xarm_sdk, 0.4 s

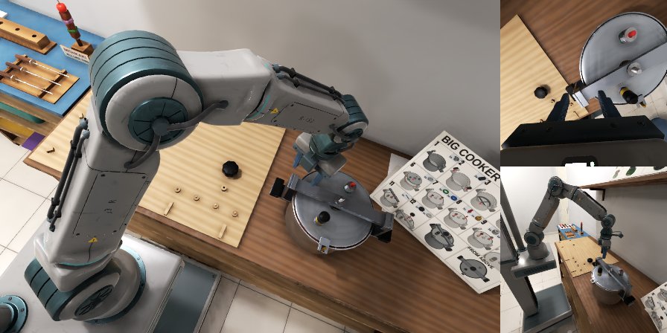R 464 -333 1016, 0 1 -100, -45 -89 -1, 55. Base. Camera 100 -247 1626, 46 7 -88, 36 -93 11
arm.set_servo_cartesian([463.6, -333.3, 1015.6, -179.6, 0.4, -27.1])
arm.set_gripper_position(422)
base.move(0.0, 0.0, 0.0)

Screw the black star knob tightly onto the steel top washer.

arm.set_servo_cartesian([479.2, -235.0, 1004.7, -179.7, 0.1, -7.7])
arm.set_gripper_position(483)
